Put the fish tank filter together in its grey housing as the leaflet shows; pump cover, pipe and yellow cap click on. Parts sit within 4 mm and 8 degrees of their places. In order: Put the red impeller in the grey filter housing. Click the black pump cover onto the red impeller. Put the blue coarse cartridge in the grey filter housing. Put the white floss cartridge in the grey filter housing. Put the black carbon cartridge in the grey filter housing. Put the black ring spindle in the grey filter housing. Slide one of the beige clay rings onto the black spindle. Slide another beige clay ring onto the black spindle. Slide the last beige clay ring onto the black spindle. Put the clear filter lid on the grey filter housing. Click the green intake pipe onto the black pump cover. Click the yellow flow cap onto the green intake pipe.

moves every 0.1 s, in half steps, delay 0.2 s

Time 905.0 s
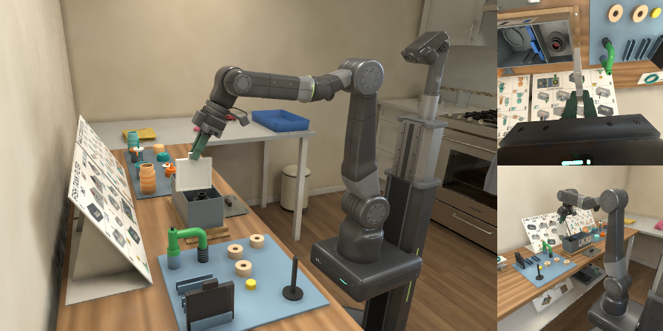C520 R464577481457588481539499408011e581521506

R489512602
R490512596499502503500
R490516579
R493520558
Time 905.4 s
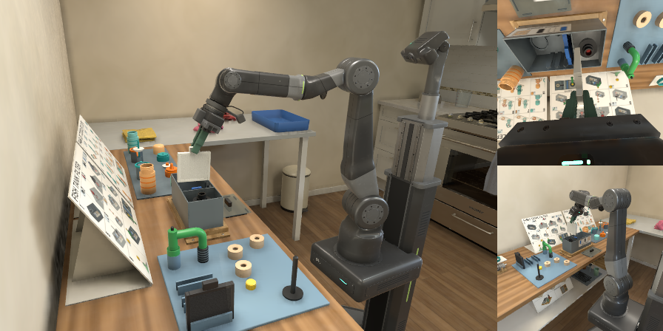C520 R462579501456587480539499408011e580521511

R497518531
R501510512
R504504502
hold
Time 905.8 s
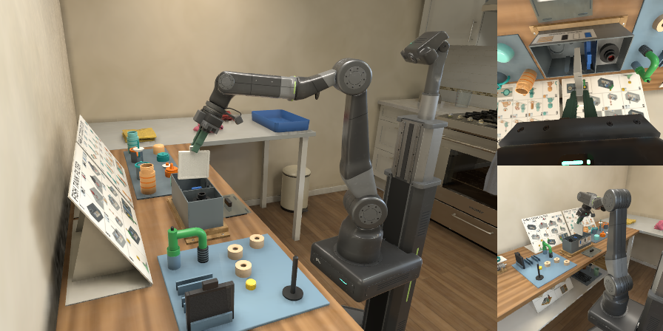C520 R459583517455587480539499408011e577522513

hold
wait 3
R502498496
hold
hold
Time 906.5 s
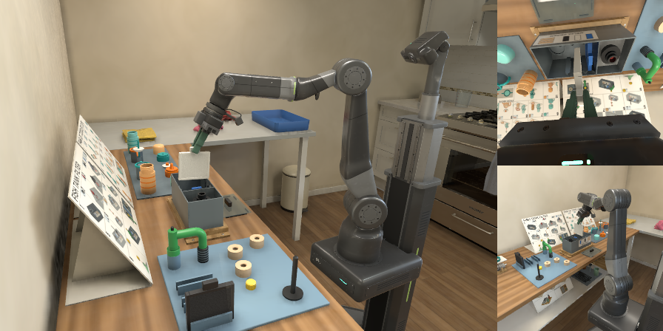C520 R459584518455587481539499408011e577522513

hold
R503506498501500502500
R502512496
R502512496
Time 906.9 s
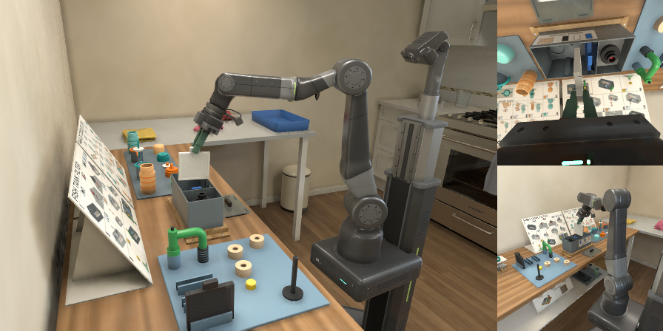C520 R459585518455587481539500408011e577522513

R503512498
R504508499
R504504499502500499500
R499508498504500492500
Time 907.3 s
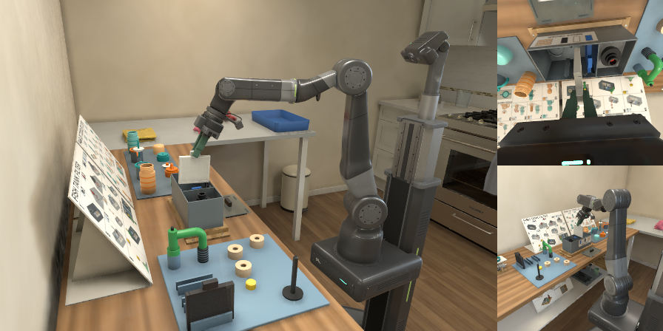C520 R460588517454587481539500408011e577522513

R493514497505500489500
R493524497502500492500
R499532498501500497500
R502544499
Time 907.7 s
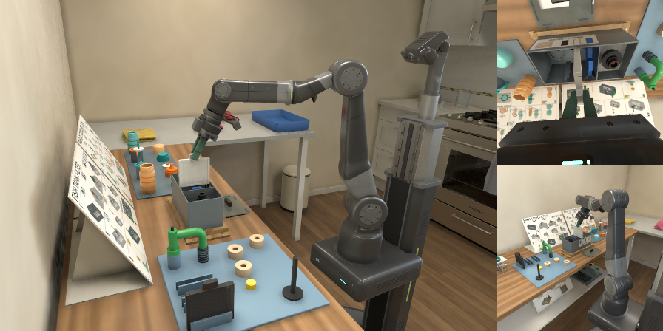C520 R459590517458589483539501408011e574522513

R502558499
R502568499
R502570499
R503562501
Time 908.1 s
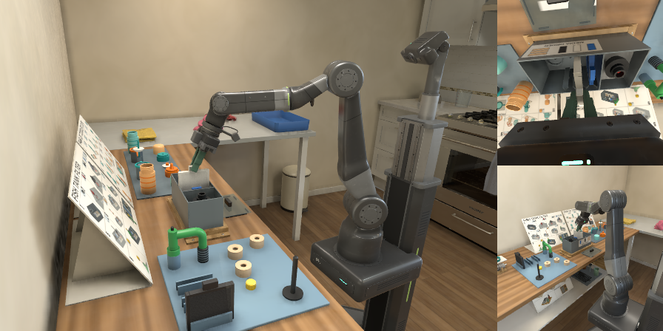C520 R458602516460590483539500408011e571523512

R503550501
R503530501
R503514501
hold
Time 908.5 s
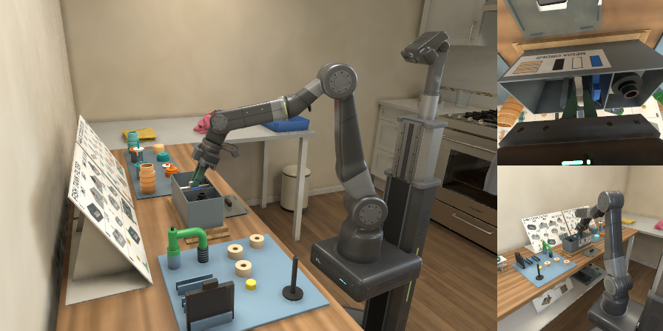C520 R458615516460590483539500408011e567525512

hold
hold
R502498499500500500510
R502498499500500500509
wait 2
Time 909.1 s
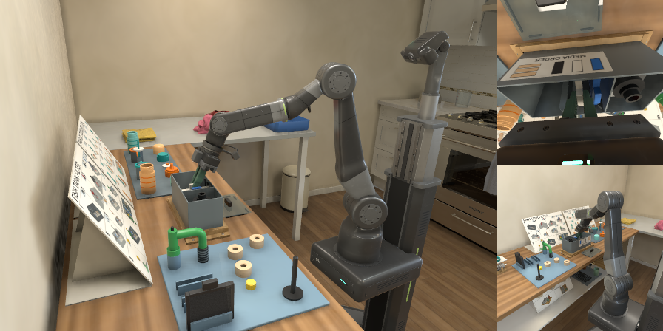C520 R459616516460590483539500408011e566525512

R503490501
R503472501
R505450489
R509430470
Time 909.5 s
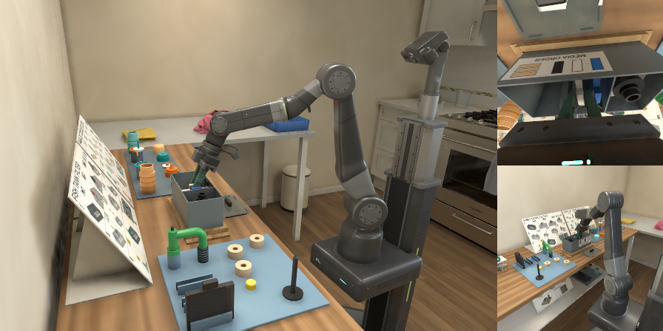C520 R459616516460590483539500408020e566525512

R514432442500500500516
R521458413
R525482394
R526494388
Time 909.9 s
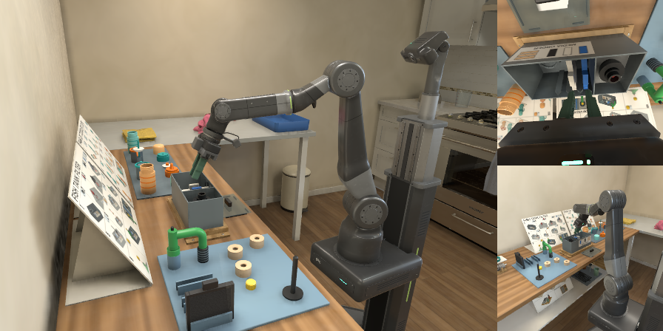C520 R460602510460590483539500408020e572523511

R527500390
R526502391498498501500
R526504391
R526504391
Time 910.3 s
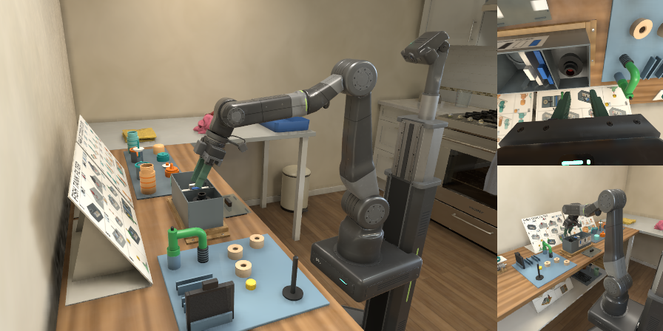C520 R465600489460590484539501408036e578522506

R526504391
R526504391
R527504393
R527502393
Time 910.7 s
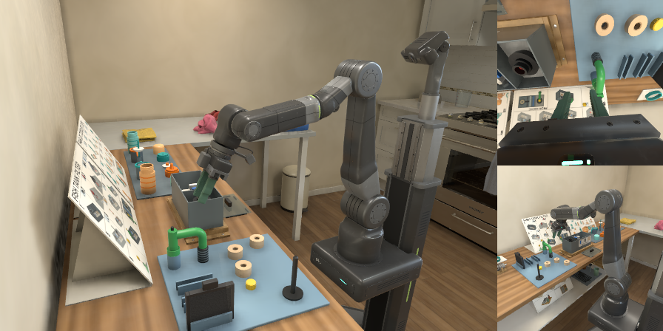C520 R471601462460590483539500408036e579522500

R526502391
R526504391498498501500
R527504393
R527504393
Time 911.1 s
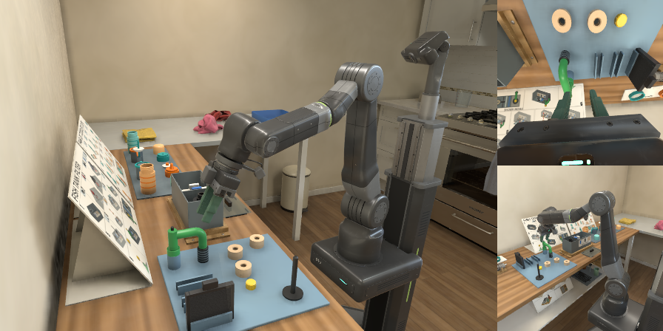C520 R476602438459590483539501408036e577524492

R527504393
R527506393
R525508404
R520512422
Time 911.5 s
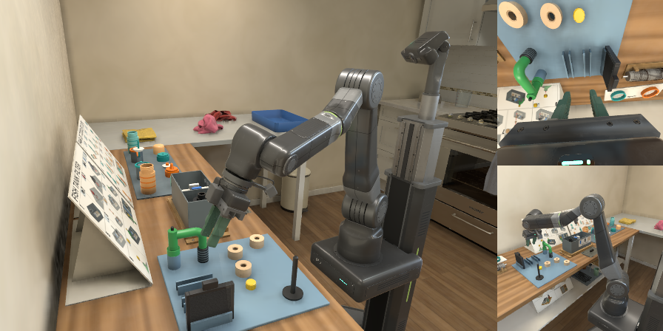C520 R481603417459590483540501408036e575527481

R513514448
R508512476
R501506494
R501502502
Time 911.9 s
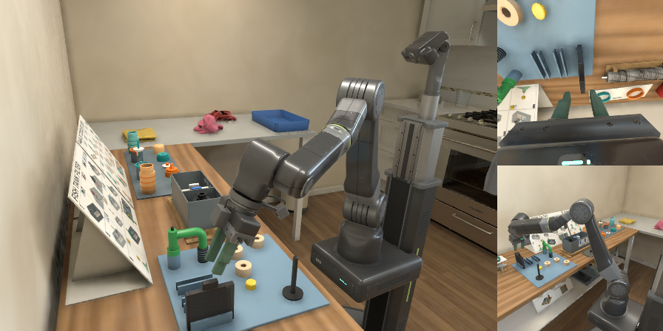C520 R486606397459590483540501408036e573532470

hold
hold
hold
hold
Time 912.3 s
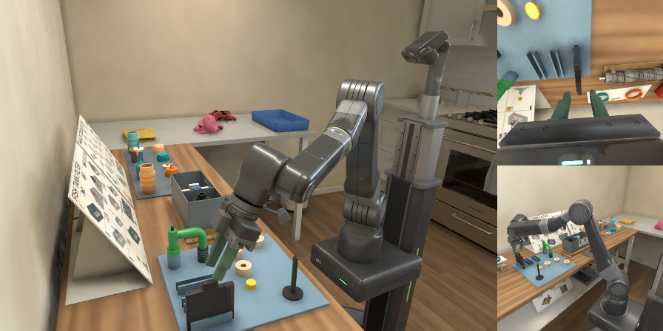C520 R486607395459590482540500408036e572532470

hold
R499498506
hold
R501498504
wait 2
R498512501500502500500
R496528501500504500500
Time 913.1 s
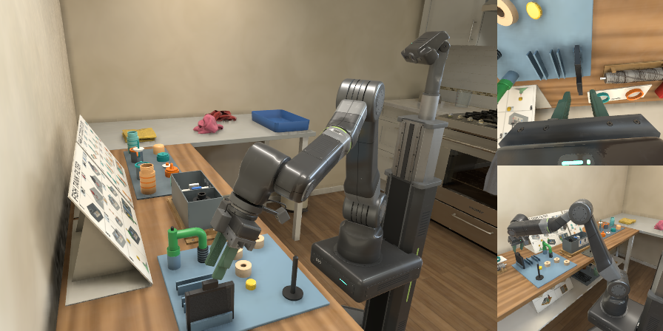C520 R486607396459590482540500408036e572532470

R493538500
R493538500
R496528501
R497512502
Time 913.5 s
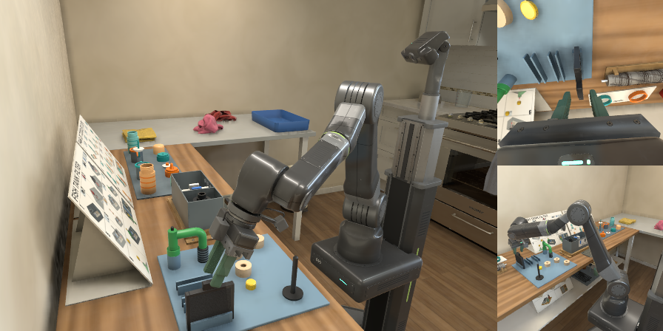C520 R485613395459590483538500408036e571533468

R499502503
hold
R501498502
R501498502500500500464
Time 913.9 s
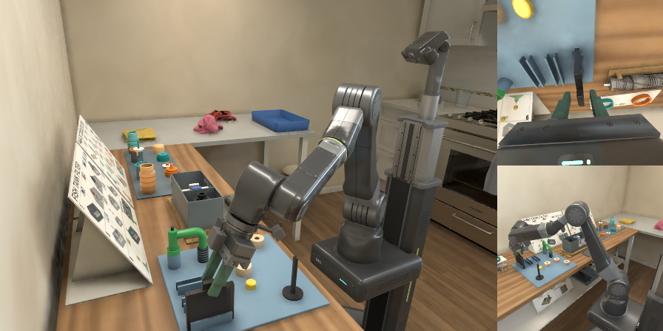C520 R484617395459590483538500408036e570535467

hold
hold
hold
hold
hold
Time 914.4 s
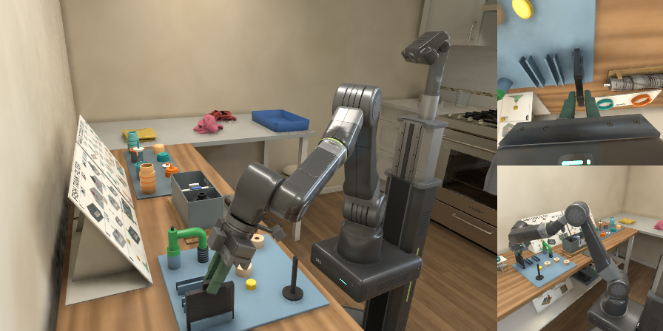C520 R484617395459590483538500408017e570535467

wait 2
R501482502
R501460502
R501430502
R500408507
R496404529
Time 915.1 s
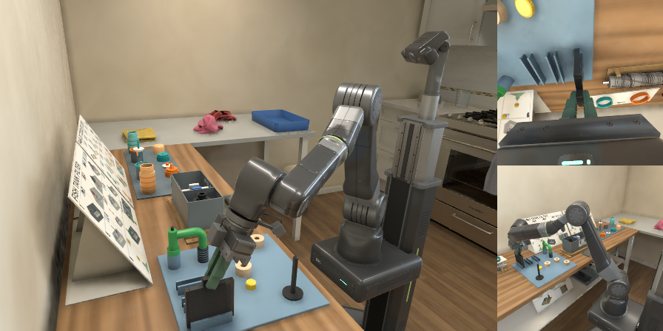C520 R484613395459590483538500408011e570534467

R490414553
R485434578498500501500
R481454594
R480470603
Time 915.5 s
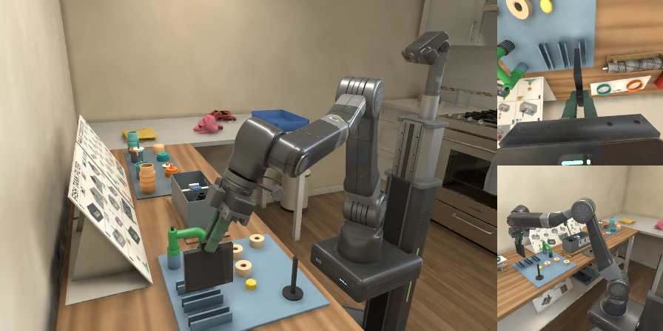C520 R483594401459590483538500408011e573530474

R479478605499500503500
R479484605
R480488607
R480492607501500502500
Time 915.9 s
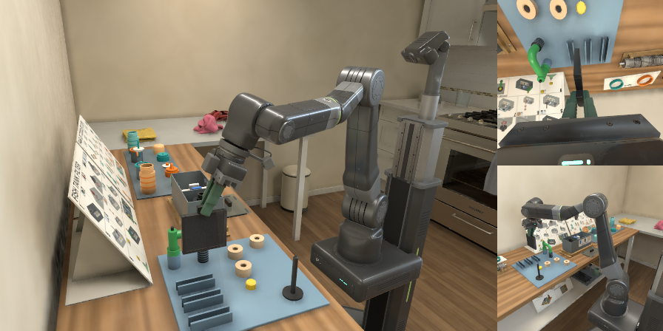C520 R478587422458589482539499408011e577525487

R478492607
R479494605499500503500
R480494607
R480492607
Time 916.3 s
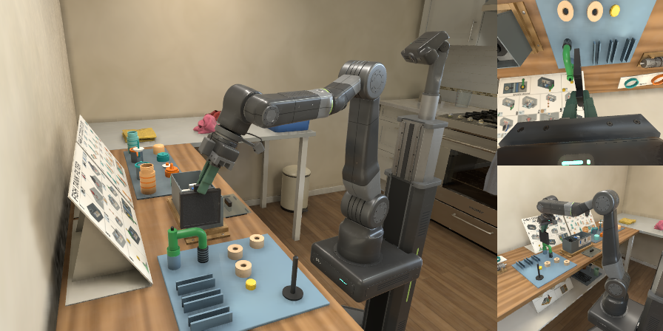C520 R473585445457588482539500408011e581522497

R478494607501500502500
R479494605
R479492605
R479492605499500503500
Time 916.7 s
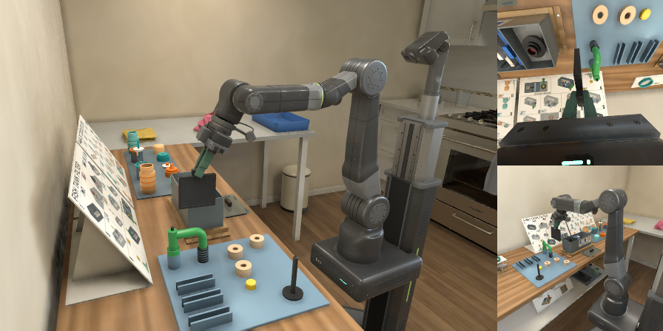C520 R469584466456588481539500408011e583521504

R479496605
R479494605
R479494605501500502500
R479496605
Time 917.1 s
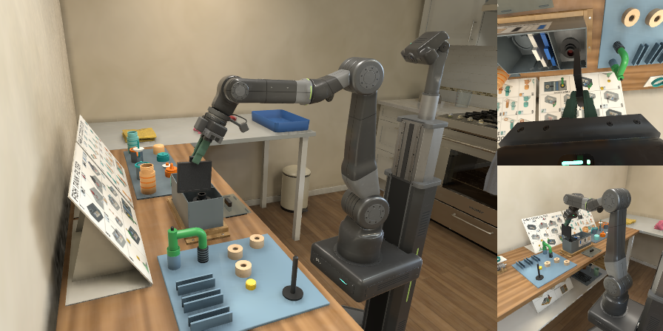C520 R463583492455587480540500408011e582521509

R481498602499500503500
R482504584
R489510563
R495512535
